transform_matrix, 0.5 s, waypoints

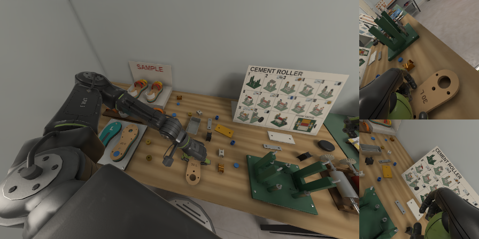R 459 -300 252, 0 -1 -100, 76 65 -1, 10, tips 17 29 106, 17 65 108, 7 44 74, -10 40 66, -21 39 60. L 303 78 7, -1 0 -100, -27 96 1, 31, tips 16 -15 109, 16 -78 108, 6 -44 70, -10 -40 63, -21 -39 56. Base. Head 29 49. Camera 91 37 535, 58 32 -75, 48 -88 0
right matrix: -0.651 0.759 -0.005 0.459 0.759 0.651 -0.009 -0.300 -0.004 -0.009 -1.000 0.252; gripper: 0.010; thumb: 0.017 0.029 0.106; index: 0.017 0.065 0.108; middle: 0.007 0.044 0.074; ring: -0.010 0.040 0.066; little: -0.021 0.039 0.060
left matrix: -0.964 -0.266 -0.008 0.303 -0.266 0.964 0.004 0.078 0.007 0.006 -1.000 0.007; gripper: 0.031; thumb: 0.016 -0.015 0.109; index: 0.016 -0.078 0.108; middle: 0.006 -0.044 0.070; ring: -0.010 -0.040 0.063; little: -0.021 -0.039 0.056
base: 0.000 0.000 0.000
head: 0.500 0.851

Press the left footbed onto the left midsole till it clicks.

right matrix: -0.651 0.759 -0.004 0.459 0.759 0.651 -0.009 -0.301 -0.004 -0.009 -1.000 0.252; gripper: 0.011; index: 0.018 0.065 0.107
left matrix: -0.964 -0.266 -0.007 0.293 -0.266 0.964 0.003 0.125 0.006 0.005 -1.000 0.057; gripper: 0.016; thumb: 0.016 -0.026 0.107; index: 0.017 -0.068 0.105; middle: 0.006 -0.044 0.068; ring: -0.010 -0.041 0.060; little: -0.022 -0.040 0.055
head: 0.498 0.850
